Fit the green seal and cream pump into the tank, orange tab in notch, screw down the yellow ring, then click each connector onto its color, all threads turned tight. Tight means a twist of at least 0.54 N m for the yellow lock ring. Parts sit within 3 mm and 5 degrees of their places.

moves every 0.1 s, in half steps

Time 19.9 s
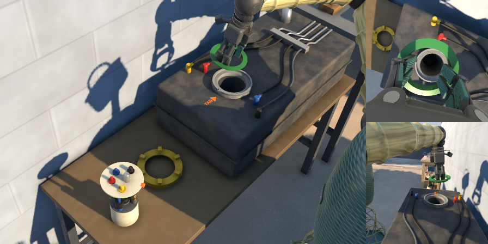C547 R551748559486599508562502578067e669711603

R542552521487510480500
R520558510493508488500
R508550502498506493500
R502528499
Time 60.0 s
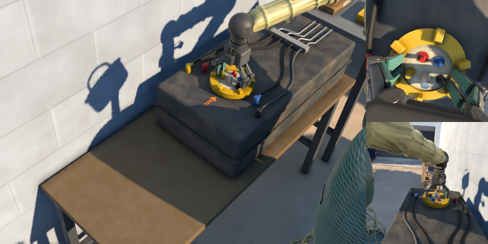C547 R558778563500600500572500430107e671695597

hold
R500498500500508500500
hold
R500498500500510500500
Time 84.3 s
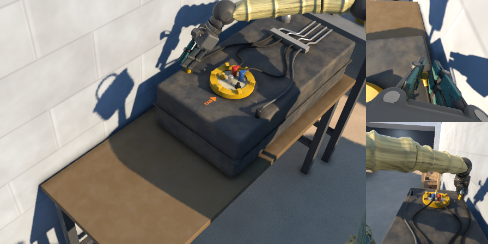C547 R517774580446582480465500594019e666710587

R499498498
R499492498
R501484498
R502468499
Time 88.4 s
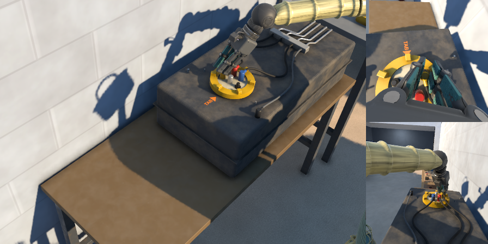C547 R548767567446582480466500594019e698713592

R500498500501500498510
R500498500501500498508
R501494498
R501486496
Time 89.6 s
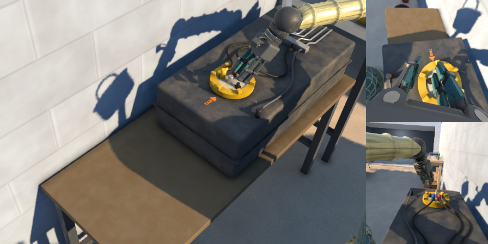C547 R564756543446582481465499594036e709713591

R562516406
R554524416501498498500
R539534441
R520538466498498499500
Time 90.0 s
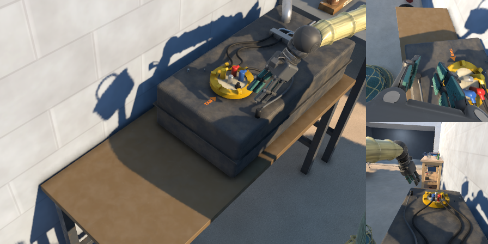C547 R576760525446582481465499594042e713716592

R508532486
R501520496498498499503
hold
hold
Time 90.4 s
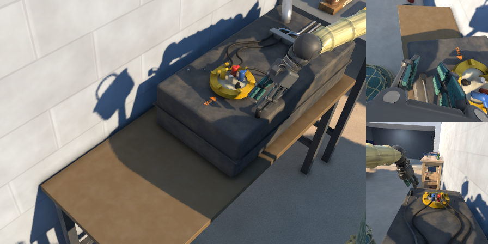C547 R577765524446582479464500593045e713718592

R501500498
hold
hold
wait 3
R498506499500500500493
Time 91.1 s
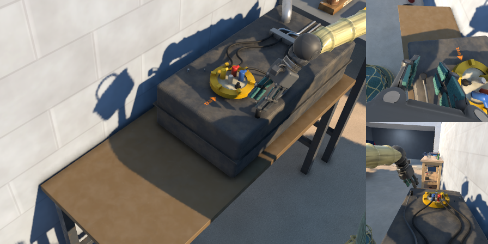C547 R577765524447582479464500593045e713718592

R497516497500502500486
R497528497
R498534499
R500530500
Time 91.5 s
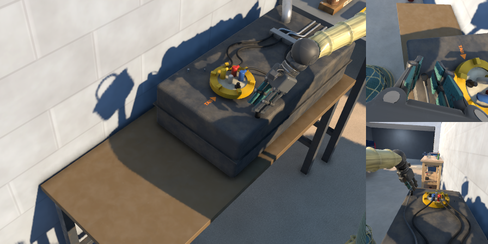C547 R576771523446582479464500593031e712718592

R500518500
R501508498
hold
hold
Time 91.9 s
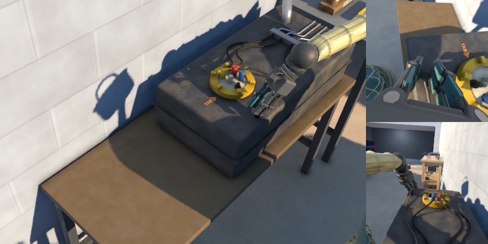C547 R576774523446582479464500593031e712719593

R500498500502500501469
hold
hold
hold
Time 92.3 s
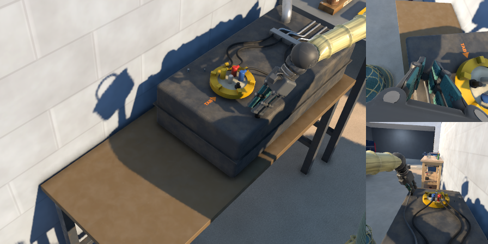C547 R576774523446582480464499593019e712719593

hold
R499494498
R499484498
R499466502
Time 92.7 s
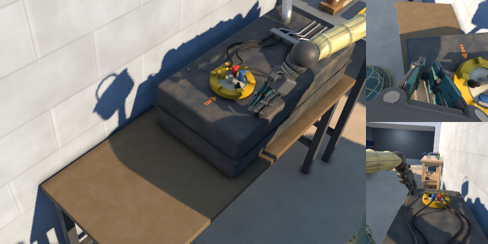C547 R576771523446582480464499593019e712718592

R498450508
R493438529
R488436553
R482442574
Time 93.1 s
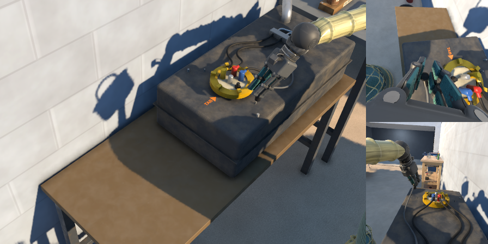C547 R574758532446582480464500593019e715718592

R479452585
R479466590
R481482584
R485504564
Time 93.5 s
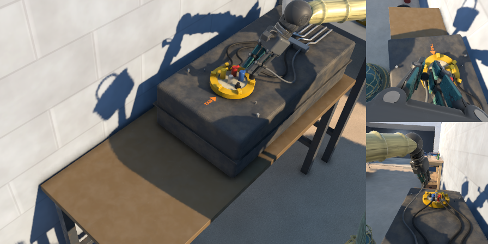C547 R570752551446582479464500593019e716719592

R490522541
R495524517
R499514504500500500500
R501506498
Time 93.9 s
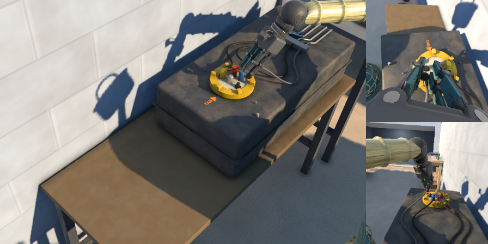C547 R569756555446582479464500593019e717721592

hold
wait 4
R499498496
hold
hold
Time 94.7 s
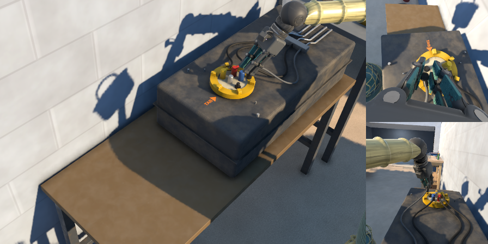C547 R569756555446582479464500593019e717721592

hold
R492500498
R484504497
R472510496
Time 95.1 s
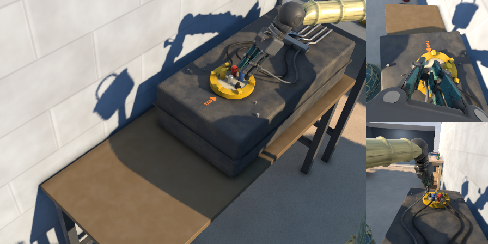C547 R567757554447582479464500593019e715720592

R464514495
R468518497
R478524498
R490524499
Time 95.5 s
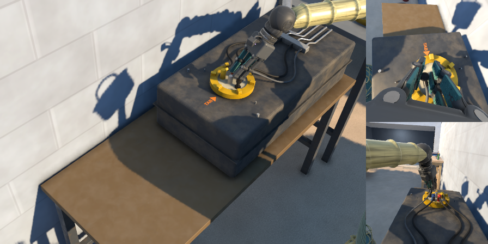C547 R560762554447582479464500593019e709715592

R496524499
R501524498
R501526498
R501532498
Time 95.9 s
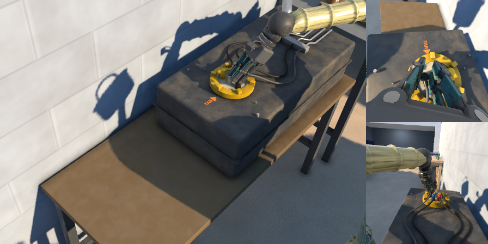C547 R560766554446582480464499593019e708716592

R500536500
R500536500
R498536499
R498530499
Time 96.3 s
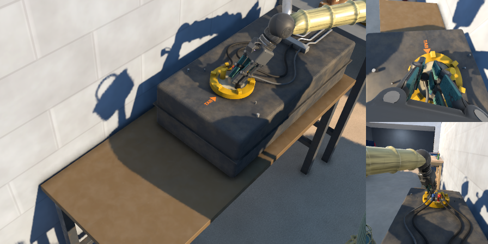C547 R561767554445581480464499593019e709717593

R498520499
R498508499
R498500499
R498498499
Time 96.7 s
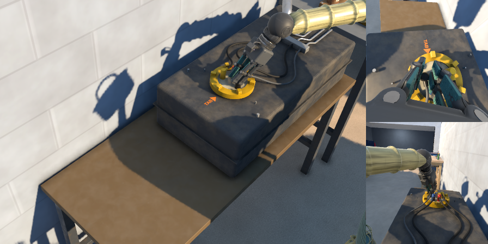C547 R560767554446582479464500593019e708717592

R499498498
hold
hold
R499498498500498500510
R499498498500498500508
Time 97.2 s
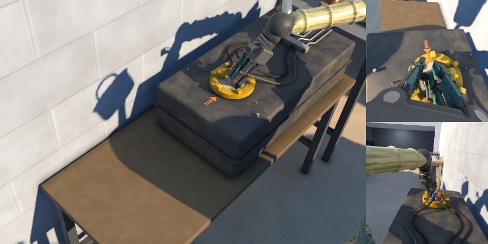C547 R560767554447582479463500593024e708717592

R500494500500500500500
R500488500500500500505
R501468498
R504446495500500500523
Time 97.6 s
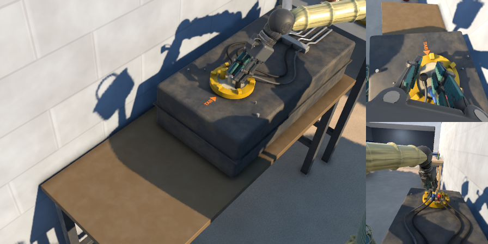C547 R560762554447582479463500593037e708716592

R516426488
R527414479500500500525
R538414472
R545422468501500498525
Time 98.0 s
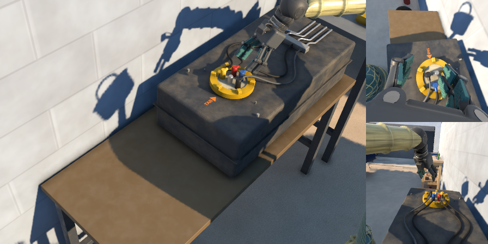C547 R567744549446582479464500593074e713714591

R545436468
R540450472500500500518e519510499
R527470481e510518503
R513488491e504508501
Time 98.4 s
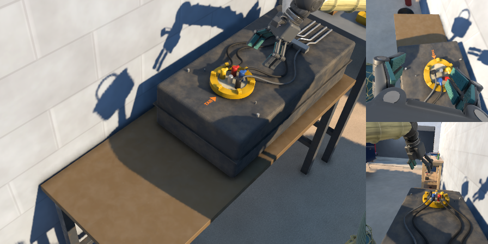C547 R574735545446582479464500593100e717715591

hold
R499498496
hold
hold
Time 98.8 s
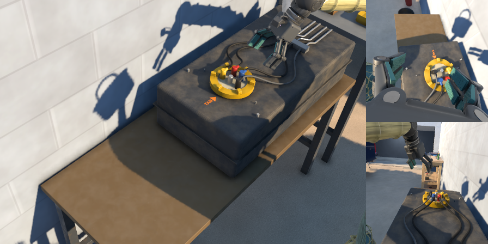C547 R575735544447582479464500593100e717715591

hold
hold
hold
hold
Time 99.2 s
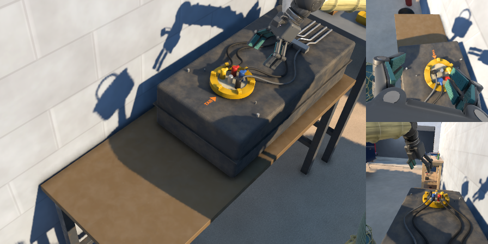C547 R575735544447582479464500593100e717715591

hold
hold
hold
hold
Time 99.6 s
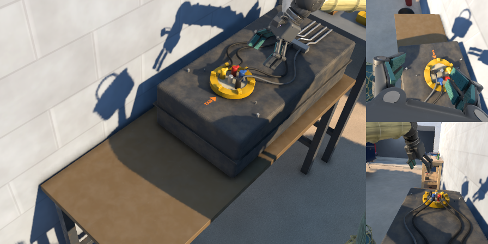C547 R575735544447582479464500593100e717715591

done
